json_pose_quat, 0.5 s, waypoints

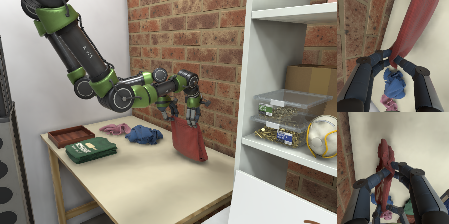R 666 -65 208, 0 0 -100, -87 -50 0, 0, tips 0 -13 144, 12 3 146, -12 2 146. L 634 81 207, 56 12 -82, -72 -42 -56, 1, tips 0 9 144, 12 -10 146, -12 -8 146. Base. Camera 48 -1014 587, 44 86 -27, 89 -45 0
{"right": {"position": [0.666, -0.065, 0.208], "rotation": [0.001, 0.866, -0.500, 0.001], "gripper": 0.000, "thumb": [0.000, -0.013, 0.144], "index": [0.012, 0.003, 0.146], "middle": [-0.012, 0.002, 0.146]}, "left": {"position": [0.634, 0.081, 0.207], "rotation": [0.209, -0.814, 0.496, -0.219], "gripper": 0.001, "thumb": [0.000, 0.009, 0.144], "index": [0.012, -0.010, 0.146], "middle": [-0.012, -0.008, 0.146]}, "base": [0.000, 0.000, 0.000]}

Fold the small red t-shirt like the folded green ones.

{"right": {"position": [0.599, -0.079, 0.143], "rotation": [0.001, 0.866, -0.501, 0.000], "thumb": [0.000, 0.016, 0.127], "index": [0.012, -0.021, 0.132], "middle": [-0.012, -0.022, 0.131]}, "left": {"position": [0.567, 0.068, 0.142], "rotation": [0.124, -0.839, 0.513, -0.130], "gripper": 0.000, "thumb": [0.000, -0.020, 0.126], "index": [0.012, 0.013, 0.134], "middle": [-0.012, 0.016, 0.133]}}
